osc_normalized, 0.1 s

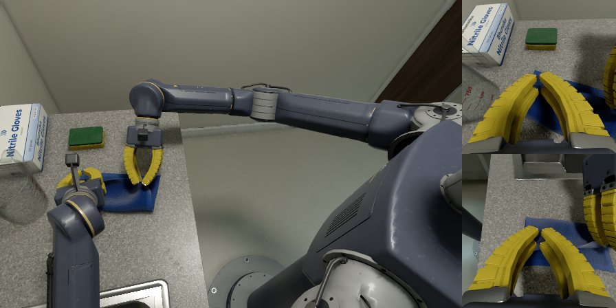R 538 174 961, -51 63 -59, 78 63 0, 3. L 655 266 968, 71 -37 -60, -46 -89 0, 3. Camera 194 360 1662, 27 -51 -82, -76 -63 15

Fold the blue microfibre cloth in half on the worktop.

[0.035, -0.042, -0.034, 0.000, 0.000, 0.000, 0.90, 0.034, -0.033, -0.042, 0.000, 0.000, 0.000, 0.91]
